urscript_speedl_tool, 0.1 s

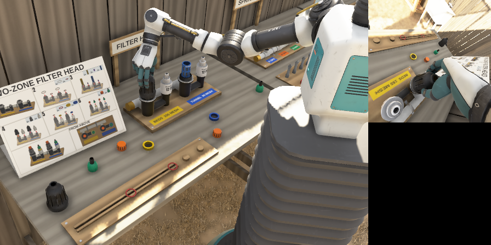R -87 808 1191, 0 100 1, -33 1 -94, 46, tips 15 16 124, 24 77 126, 6 78 126, -10 42 56, -22 42 51. Base. Camera 987, 4 65 76, 100 -6 0

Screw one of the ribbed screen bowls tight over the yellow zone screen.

speedl(in_tool([0.005, 0.001, -0.001, -0.01, 0.00, 1.48]), a=5)
rq_move(170)
set_thumb([0.000, 0.000, 0.000])
set_index([0.000, 0.000, 0.000])
set_middle([0.000, 0.000, 0.000])
set_ring([0.000, 0.000, 0.000])
set_little([0.000, 0.000, 0.000])
set_base([0.000, 0.000, 0.00])
